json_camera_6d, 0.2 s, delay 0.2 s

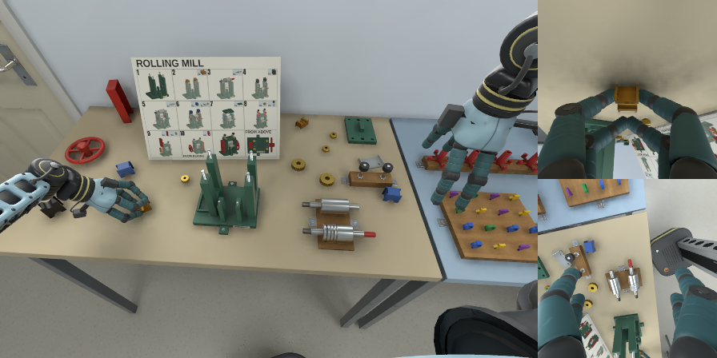R 307 -17 465, 0 62 78, -24 76 -61, 112, tips 19 -66 131, 19 66 131, -19 66 131, -19 -66 131. L -351 68 724, 53 30 79, -43 -71 56, 20, tips 19 17 130, 19 -19 131, -19 -5 125, -19 5 126. Base. Camera 1485, 0 -62 -78
{"right": {"position": [0.307, -0.017, 0.465], "rotation": [0.970, 0.190, -0.149, -0.241, 0.758, -0.606], "gripper": 0.112, "thumb": [0.019, -0.066, 0.131], "index": [0.019, 0.066, 0.131], "middle": [-0.019, 0.066, 0.131], "ring": [-0.019, -0.066, 0.131]}, "left": {"position": [-0.351, 0.068, 0.724], "rotation": [-0.732, 0.637, 0.241, -0.433, -0.708, 0.558], "gripper": 0.020, "thumb": [0.019, 0.017, 0.130], "index": [0.019, -0.019, 0.131], "middle": [-0.019, -0.005, 0.125], "ring": [-0.019, 0.005, 0.126]}, "base": [0.000, 0.000, 0.000]}

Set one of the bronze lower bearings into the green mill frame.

{"right": {"position": [0.307, -0.017, 0.465], "rotation": [0.970, 0.190, -0.149, -0.241, 0.758, -0.606], "gripper": 0.112, "thumb": [0.019, -0.066, 0.131], "index": [0.019, 0.066, 0.131], "middle": [-0.019, 0.066, 0.131], "ring": [-0.019, -0.066, 0.131]}, "left": {"position": [-0.351, 0.057, 0.711], "rotation": [-0.732, 0.637, 0.240, -0.434, -0.708, 0.557], "gripper": 0.005, "thumb": [0.019, -0.009, 0.116], "index": [0.019, 0.022, 0.104], "middle": [-0.019, 0.019, 0.108], "ring": [-0.019, -0.019, 0.109]}, "base": [0.000, 0.000, 0.000]}
